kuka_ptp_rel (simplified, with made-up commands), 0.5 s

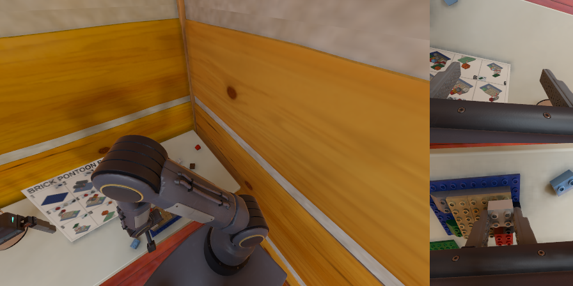R joints -56 57 -15 118 -47 18 97, 346 35 806, 24 -3 -97, 11 99 0, 30. L joints -11 16 -18 96 -16 68 0, 441 300 1031, 0 0 -100, 0 100 0, 110. Torso joints 511. Base. Camera 31 -52 1524, 50 -46 -73, -68 -74 0

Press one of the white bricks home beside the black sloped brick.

R: PTP_REL {A1 -0.65, A2 2.46, A3 -1.27, A4 -0.54, A5 -0.34, A6 -2.15, A7 1.01}
R: GRIP(0.3)
